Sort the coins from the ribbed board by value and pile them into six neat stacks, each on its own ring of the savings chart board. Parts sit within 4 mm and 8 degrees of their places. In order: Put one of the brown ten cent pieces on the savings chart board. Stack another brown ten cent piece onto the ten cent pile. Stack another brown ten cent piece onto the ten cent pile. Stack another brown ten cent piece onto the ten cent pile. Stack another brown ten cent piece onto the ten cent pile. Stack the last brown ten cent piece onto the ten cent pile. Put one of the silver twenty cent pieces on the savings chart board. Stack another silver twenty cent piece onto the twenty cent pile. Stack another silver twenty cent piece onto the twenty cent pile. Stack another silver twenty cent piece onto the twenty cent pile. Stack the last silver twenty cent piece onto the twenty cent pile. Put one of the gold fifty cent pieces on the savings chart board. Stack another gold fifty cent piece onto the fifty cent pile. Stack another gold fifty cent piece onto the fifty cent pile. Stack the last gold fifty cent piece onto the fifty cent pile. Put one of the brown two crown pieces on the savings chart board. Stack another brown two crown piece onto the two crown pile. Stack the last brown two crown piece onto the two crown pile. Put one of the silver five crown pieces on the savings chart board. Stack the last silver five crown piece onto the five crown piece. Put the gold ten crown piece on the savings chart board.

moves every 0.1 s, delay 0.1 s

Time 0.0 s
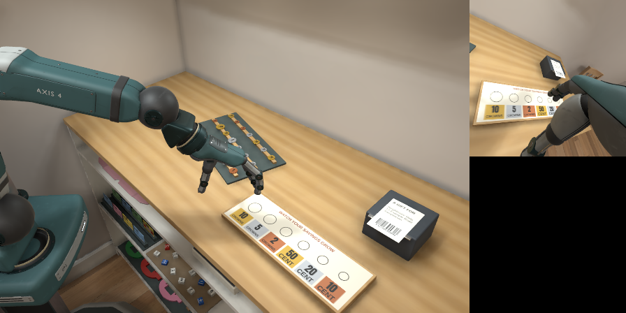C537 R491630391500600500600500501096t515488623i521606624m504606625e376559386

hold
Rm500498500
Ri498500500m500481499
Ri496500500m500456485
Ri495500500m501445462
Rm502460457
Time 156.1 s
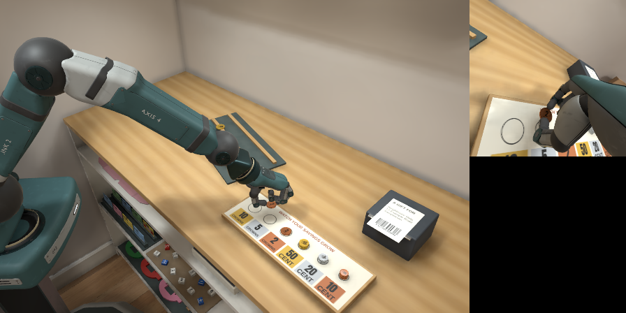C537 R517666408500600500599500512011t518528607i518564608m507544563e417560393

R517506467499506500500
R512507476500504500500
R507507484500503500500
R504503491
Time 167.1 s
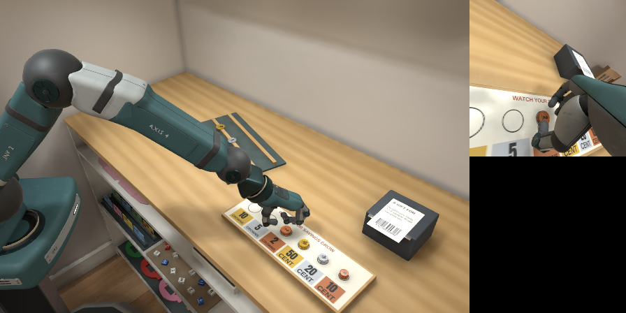C537 R522667397500600500600500505018t517523606i517570608m507543573e422564388

R482493533500494500500
R479498540500492500500
R477500543500491500500
R476500544500491500500
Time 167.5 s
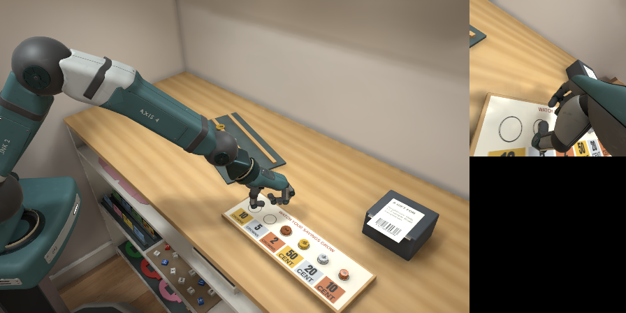C537 R514665412500600500599500515018t517523606i517570608m507544574e417560393

R476500544501491500500
R477501544500491501500
R477500545500491501500
R476500545501491500500
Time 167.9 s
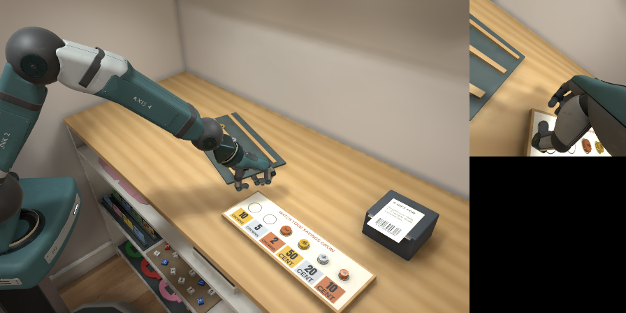C537 R504665430500600499596500529018t517523606i517570608m507544574e412557398

R476499544501491500500
R476500544500491501500
R476504545500490501500
R477506544500491500500
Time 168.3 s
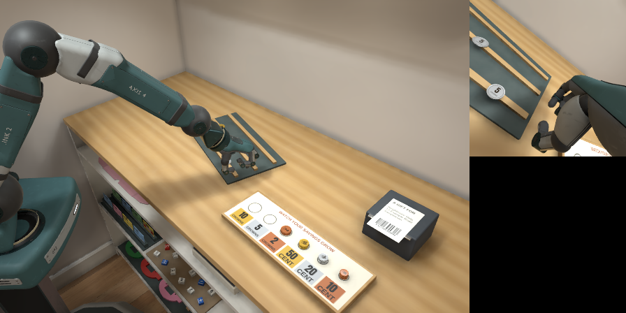C537 R495665448500600500591500542018t517523606i517570608m507544574e408556404

R479507538501492500500
R483508531500493500500
R487508523500495500500
R492507515501497500500
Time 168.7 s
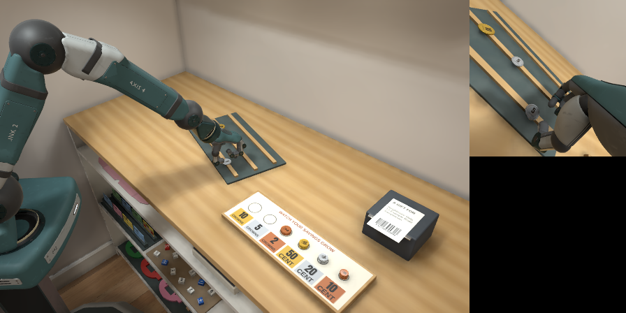C537 R487668463500600499585500552018t517523606i517570608m507544574e407557410

R495504508
hold
hold
hold
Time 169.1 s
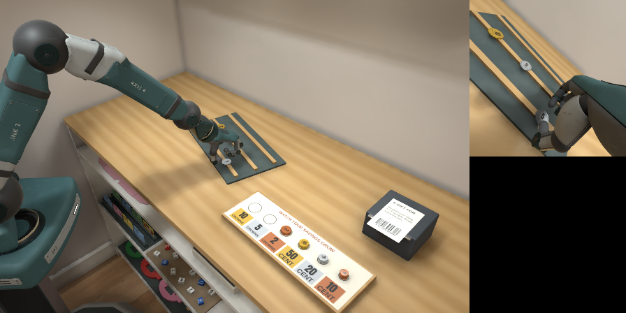C537 R485670466500600500585500553018t517523606i517570608m507544574e408558412

R500504500
R500508500
R500508500
R500505500
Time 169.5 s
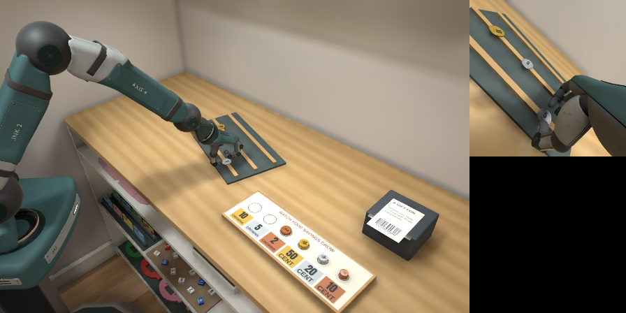C537 R485672466500600500585500553018t517523606i517570608m507544574e408559413

hold
hold
Rt501505500i501495500
hold
Ri501495500
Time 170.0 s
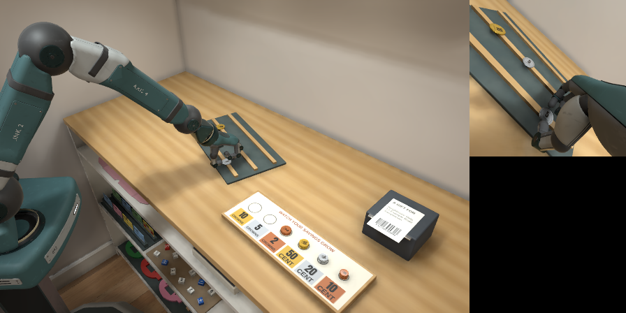C537 R485673466500600500584500553017t517524606i517569608m507544574e409559413

Rt500499500i499500500
Rt500500499i500498499
Rt500502499i501496498m500500497
Rt500504499i501495498
